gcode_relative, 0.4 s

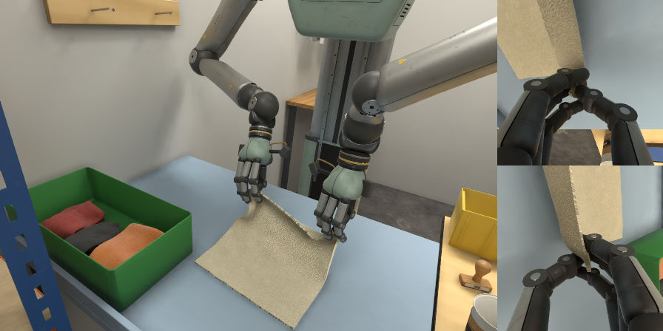R 367 -61 103, 49 21 -85, 87 -14 47, 0, tips 0 -2 142, 23 -2 143, 0 14 148, -23 -3 143. L 373 156 103, 20 0 -98, -92 34 -19, 0, tips 0 2 142, 23 1 143, 0 -13 149, -23 2 144. Base. Camera 922 271 506, -76 -47 -44, -55 83 5

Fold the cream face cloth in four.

T1 G91 G1 X-40.6 Y0.2 Z-21.5 A-0.1 B2.6 C-0.1 S0.0
T2 G91 G1 X-40.1 Y-0.2 Z-22.2 A0.0 B1.4 C0.0 S0.2
